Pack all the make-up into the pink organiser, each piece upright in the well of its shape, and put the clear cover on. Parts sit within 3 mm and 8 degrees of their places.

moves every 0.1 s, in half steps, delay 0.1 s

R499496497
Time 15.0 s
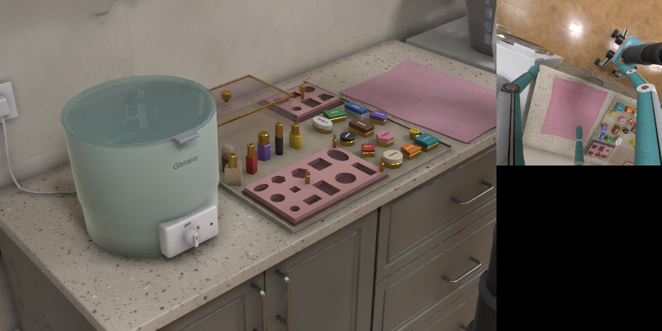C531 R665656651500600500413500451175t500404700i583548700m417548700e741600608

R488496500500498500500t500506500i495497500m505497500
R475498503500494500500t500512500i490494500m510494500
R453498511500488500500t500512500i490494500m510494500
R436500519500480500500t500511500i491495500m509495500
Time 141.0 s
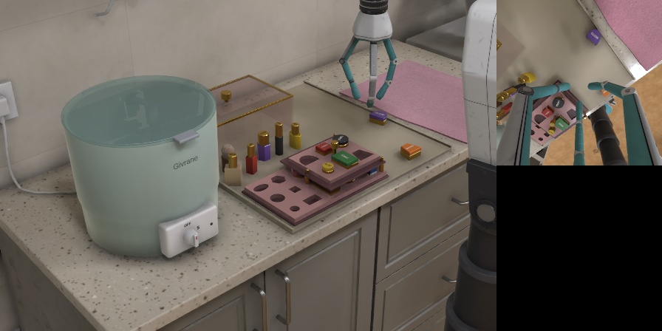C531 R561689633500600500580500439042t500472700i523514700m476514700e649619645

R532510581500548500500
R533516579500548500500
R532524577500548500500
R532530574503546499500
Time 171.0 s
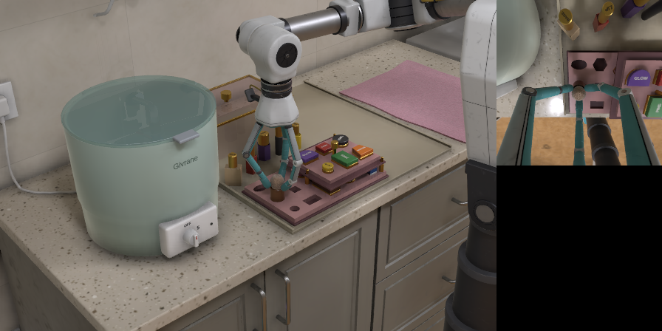C531 R506708573500600500599500515028t500479698i517510699m483510699e576635628

R500462496i504502500m496502500
R502446501t500498501i503502501m497502501
R497432524m497502501
R492430554
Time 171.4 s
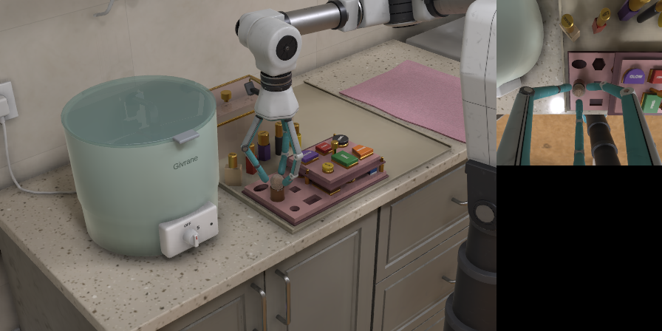C531 R506702574500600500599500515037t500475699i522512699m479512699e576631629

R487442589500502500500t500499500i501501500
R486460614t500502500i499499500m501499500
R484476629500504500500t500504499i494496498m506496498
R482490635t500501500i499499500m501499500
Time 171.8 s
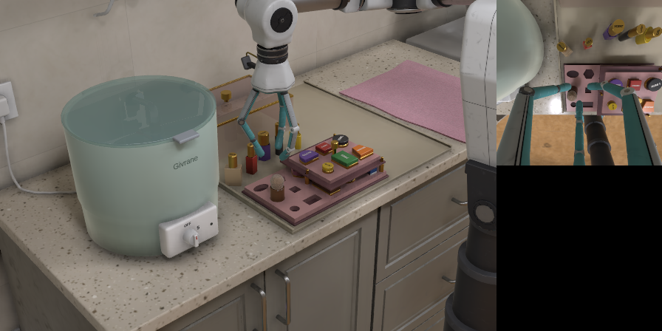C531 R504693588500600500599500514037t500475699i522512700m479513699e581626634

R482500635501504498500
R481506632t500499501i502502501
R484518617502504501500
R486528598
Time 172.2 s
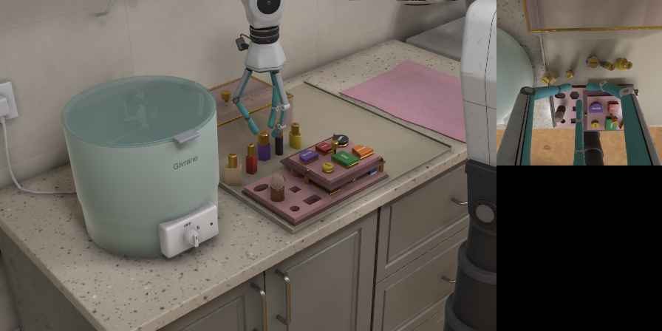C531 R501693610501600500599499512035t500476700i521512699m480512699e586624637

R492536566502502501500
R496536537
R498524515
R501512503
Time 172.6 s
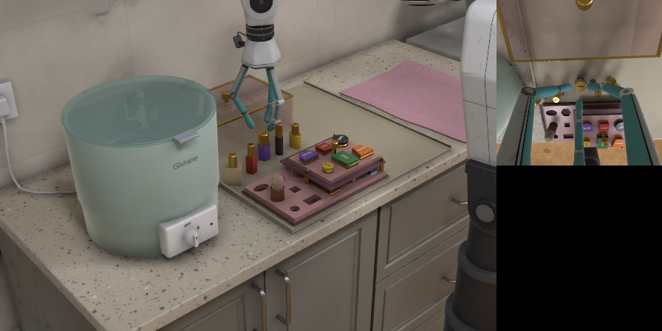C531 R500699621500600500599500511035t500476700i521512699m480512699e587626637

hold
hold
hold
R500506496500508500500
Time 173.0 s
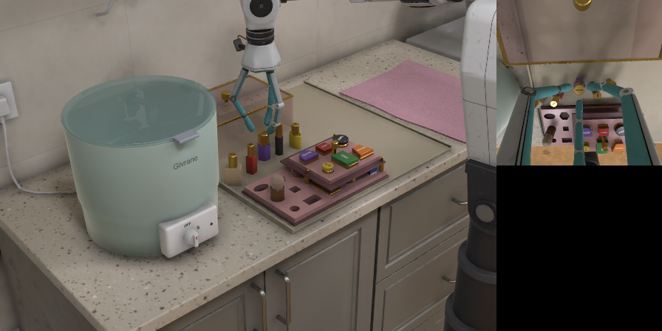C531 R500700621500600500599500511035t500476700i521512699m480512699e587626637

R502514497500514500500
R502526497500514500500
R501530498500510500500
R501530498
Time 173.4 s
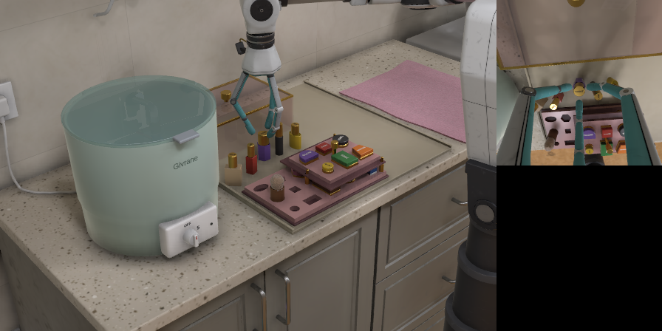C531 R500704621500600500600500505035t500476700i521512699m479512699e588628637

R499524497
hold
R500506496
hold
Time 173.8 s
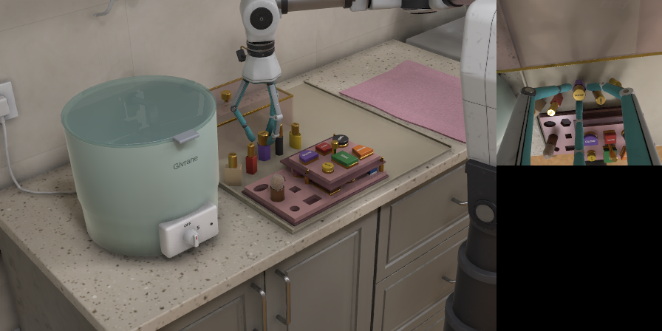C531 R500707621500600500600500504035t500476700i521512699m479512699e587629636

Rt500503500i498498500m502499500
Rt500509500i493496500m507496500
Rt500502499i498499499m502499499
Rt500508497i490494497m510494497
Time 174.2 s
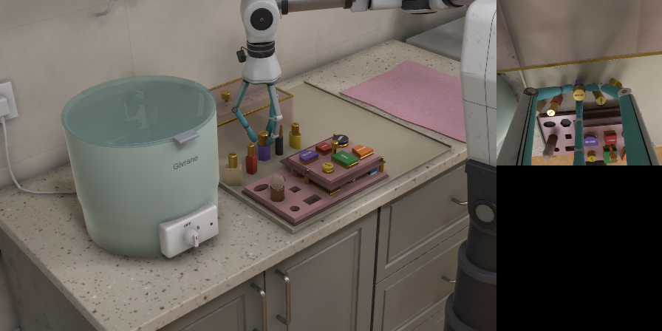C531 R500707621500600500600500504025t500482700i516510699m484509699e588629636

Rt500501500i497498500m503498500
Rt500498501i501501501m499501501
Rt500505498i492496497m507496497
Rt500514495i483490493m517491493
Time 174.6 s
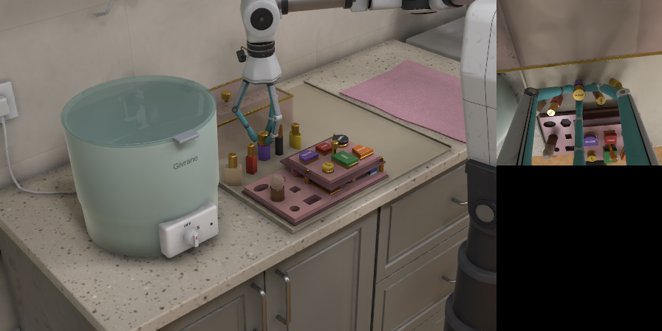C531 R500707621500600500600500504023t500482699i515509699m485509699e588629636

Rt500518493i477487490m522487490
Rt500516495
hold
hold
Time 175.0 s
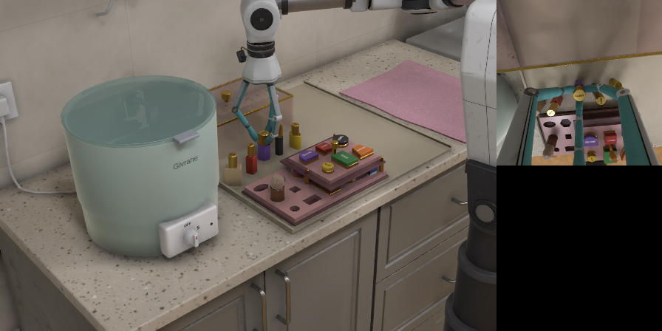C531 R500707621500600500600500504020t500484698i514508698m486508698e588629636

R499484497
R500466496m522488491
R501440491500498500500
R504420482500496500500
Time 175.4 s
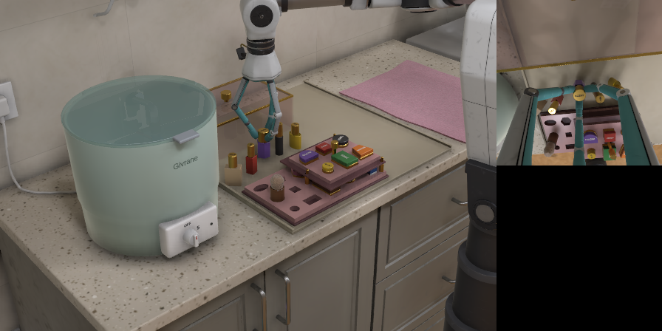C531 R500703621500600500600500504020t500484698i514508698m486508698e588628637

R509406459500494500500
R516408432500492500500
R524430402501492498500
R529460381501492498500
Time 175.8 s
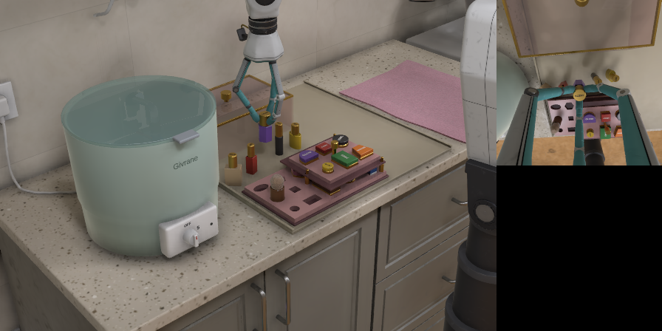C531 R502689610500600500600500508020t500484698i514508698m486508698e587622638

R529500377501492498500
R527530388500492500500
R521552417498492499500
R513558445
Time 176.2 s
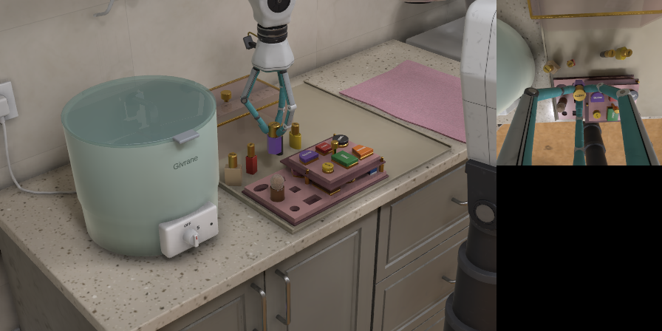C531 R506692595500600501599500512020t500484698i514508698m486508698e584625636

R508554472
R504542486
R501526494
hold
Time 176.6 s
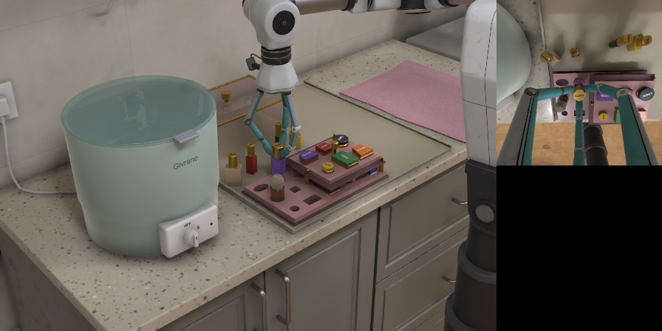C531 R507700592500600500599500513020t500484698i514508698m486508698e584629635

hold
hold
hold
Rt500514495i477488490m522489491
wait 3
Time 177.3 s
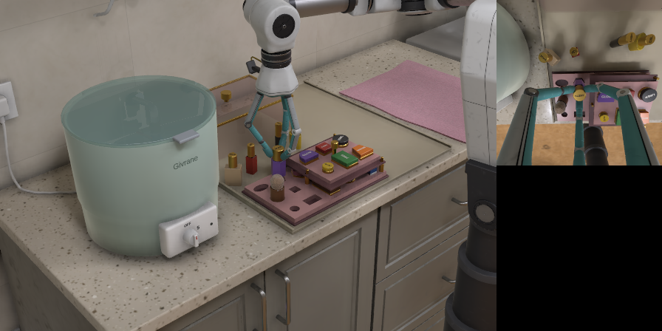C531 R507701592500600500599500513020t500484698i514508698m486508698e584629635

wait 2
R499500497502502501500
R499504497502506501500
R499510497502508501500
R501512498
R501512498
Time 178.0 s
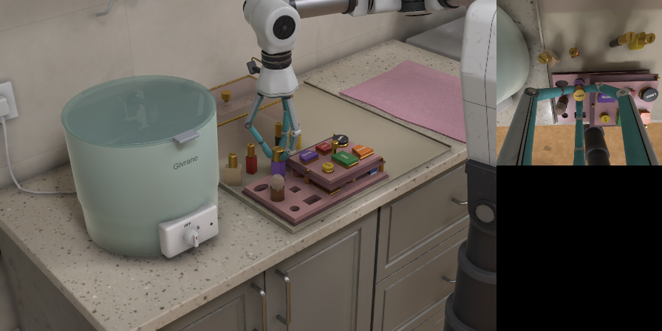C531 R507702592500600500599500510020t500484698i514508698m486508698e584630635

R501512498
R500512496
R500512496
R500512496
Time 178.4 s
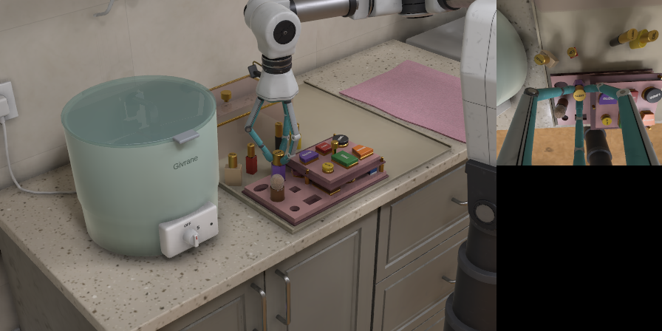C531 R507704592500600500600500510020t500484698i514508698m486508698e585631634

R499512497
R501510498
Rt500514496i477489490
hold
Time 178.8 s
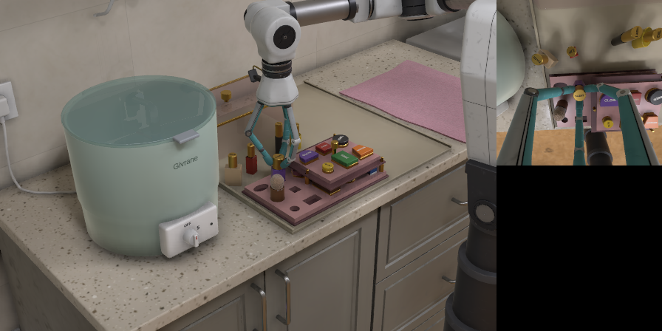C531 R507706592500600500600500510020t500484698i514508698m486508698e585632634

hold
Rt500507498i488494496m512494496
R499502497t500500499i500500501m501500500
Rt500499500i501500500m499501500
R499500497t500499500i501501500m499501500
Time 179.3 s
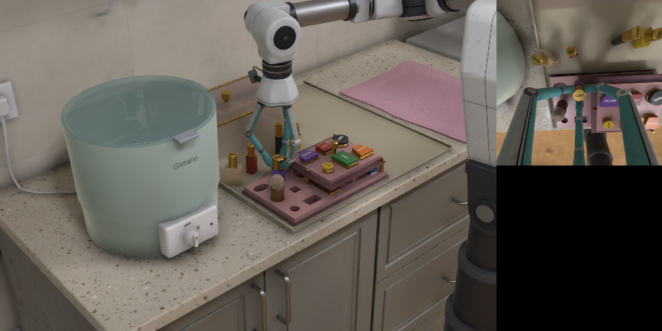C531 R507706592500600501600500510023t500482698i516509699m485509698e585632634

Rt500499500i501501499m499501500
R499494497t500498500i502501500m498501500
R500486496t500497500i502501500m498501500
R501474498t500498500
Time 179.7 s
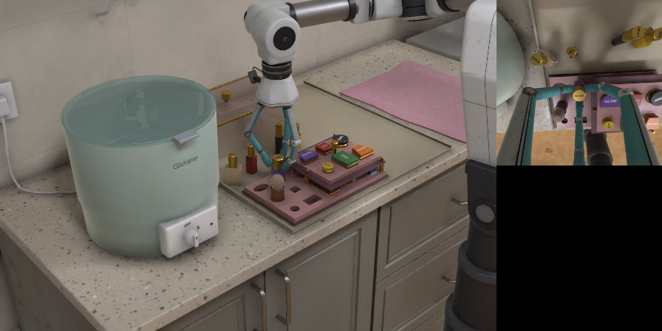C531 R507706592500600501600500510028t500480698i517510699m482510699e585632634

R502454501i502501500m498501500
R501438510t500498501i503501501m498501501
R503434544500498500500m498501501
R503444582500496500500t500499502i499499501m501499501
